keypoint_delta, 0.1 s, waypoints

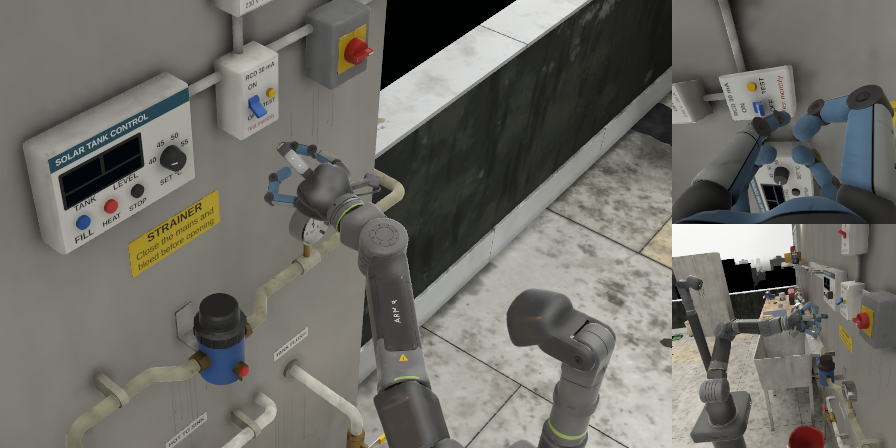R -49 945 1289, -61 -14 78, -69 57 -44, 7, tips 0 0 147, 23 0 108, 0 23 108, -23 0 108. Camera 2304, 2 65 76, 100 -3 0

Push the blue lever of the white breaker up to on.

R485496513496457483501453490t500500499i500500500m500500501r500500501
